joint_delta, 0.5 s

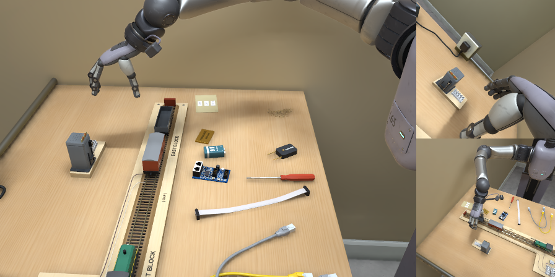R joints 104 53 72 86 -103 -49 43, 629 -219 153, 6 9 -99, 100 -3 6, 76, tips 12 -5 105, 18 84 105, 3 84 106, -10 84 102. Torso joints 679. Camera 406 530 581, 3 -81 -59, -100 -3 0

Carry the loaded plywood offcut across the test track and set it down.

done
